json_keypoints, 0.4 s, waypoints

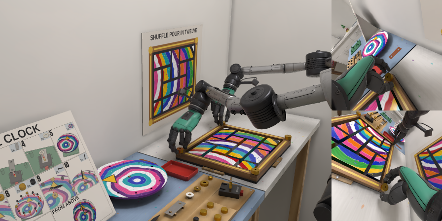R 590 -220 46, 0 3 -100, 14 99 3, 36, tips 15 21 124, 24 72 125, 7 72 125, -10 41 66, -22 39 60. L 600 121 45, 1 2 -100, -22 -97 -2, 36, tips 15 -22 124, 24 -72 125, 6 -72 126, -10 -40 66, -21 -39 60. Base. Camera 7 1138 574, 51 -80 -32, -84 -55 1
{"right": {"points": [589.5, -223.4, 165.7, 585.9, -247.7, 45.0, 594.0, -192.3, 46.6], "thumb": [15.1, 21.2, 124.4], "index": [23.6, 72.2, 125.0], "middle": [6.5, 72.2, 125.5], "ring": [-10.1, 40.7, 65.7], "little": [-21.5, 39.1, 59.7]}, "left": {"points": [598.9, 118.1, 164.5, 594.2, 93.5, 43.9, 606.4, 147.6, 45.2], "thumb": [14.8, -21.6, 124.3], "index": [24.1, -72.4, 125.4], "middle": [6.4, -71.9, 125.5], "ring": [-9.8, -40.4, 66.1], "little": [-21.1, -39.1, 59.6]}, "base": [0.0, 0.0, 0.000]}

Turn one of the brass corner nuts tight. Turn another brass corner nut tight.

{"right": {"points": [588.4, -223.7, 165.3, 586.3, -243.3, 44.6, 593.2, -196.2, 46.2], "thumb": [15.1, 26.2, 124.4], "index": [23.6, 68.2, 126.0], "middle": [6.5, 67.2, 125.5], "ring": [-10.1, 40.6, 65.2], "little": [-21.0, 39.5, 58.4]}, "left": {"points": [599.4, 117.9, 164.9, 595.1, 98.2, 44.3, 605.9, 143.6, 45.5], "thumb": [14.8, -26.7, 124.2], "index": [24.1, -67.4, 125.4], "middle": [6.4, -66.9, 125.5], "ring": [-9.8, -40.5, 66.3], "little": [-20.9, -39.1, 59.5]}, "base": [-0.1, 0.1, 0.000]}
